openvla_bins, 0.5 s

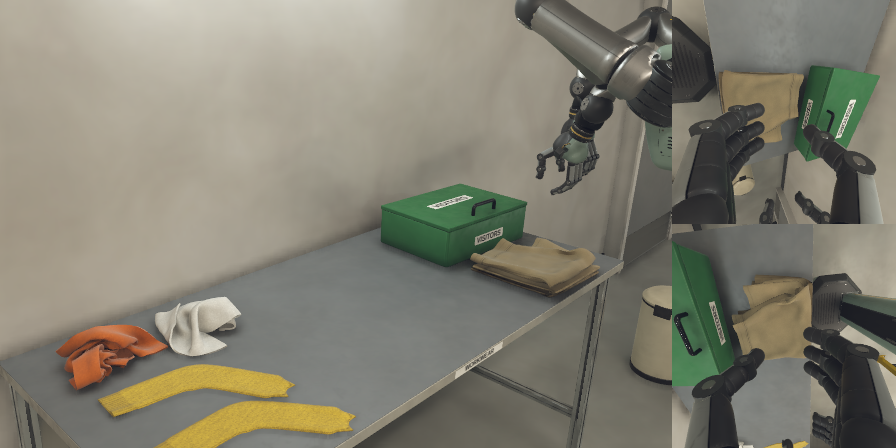R 687 -161 1930, -2 94 33, 70 25 -67, 45, tips 0 -32 145, 23 31 146, 0 31 146, -23 31 147. L 580 -117 1797, -31 74 59, -64 -62 45, 45, tips 0 32 145, 23 -31 146, 0 -31 147, -23 -31 147. Base. Camera 814, 2 -94 -34

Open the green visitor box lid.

127 128 128 127 128 128 91 128 128 128 128 128 128 128 128 128 128 128 128 127 128 129 128 128 128 90 128 128 128 128 128 128 128 128 128 128 128 128 180 143 110
